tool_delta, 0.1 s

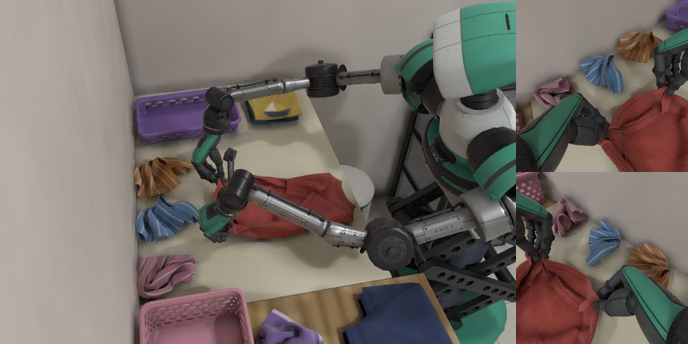R -107 953 957, 41 89 -19, -88 34 -33, 0, tips 14 38 126, 20 52 126, 3 51 127, -13 47 122, -28 49 109. L -82 949 797, 30 90 32, 95 -32 2, 0, tips 14 -39 125, 20 -51 126, 4 -51 126, -12 -47 122, -27 -49 109. Base. Camera 1772, 0 69 72, 100 0 0

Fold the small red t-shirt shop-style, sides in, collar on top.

R506504510502502499501t503524491i499487495m501492496r500501500l500501500 L504495510499503501501t505468485i499517492m501509495l500500500 B500500500
